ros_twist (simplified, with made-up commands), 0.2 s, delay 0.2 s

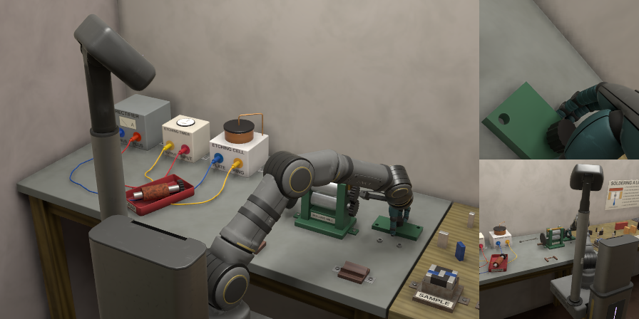R 601 -209 12, 0 0 -100, 100 0 0, 52, tips 13 7 105, 17 71 105, 4 72 105. Base. Camera -874 -621 961, 76 46 -45, 51 -86 -1

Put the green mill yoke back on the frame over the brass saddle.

twist: {linear: {x: -0.001, y: 0.003, z: 0.184}, angular: {x: 0.00, y: 0.00, z: 0.00}}
gripper: {position: 0.037}
thumb: {thumb_x: 0.000, thumb_y: 0.000, thumb_z: 0.000}
index: {index_x: 0.000, index_y: 0.000, index_z: 0.000}
middle: {middle_x: 0.000, middle_y: 0.000, middle_z: 0.000}
cmd_vel: {linear: {x: 0.000, y: 0.000}, angular: {z: 0.00}}
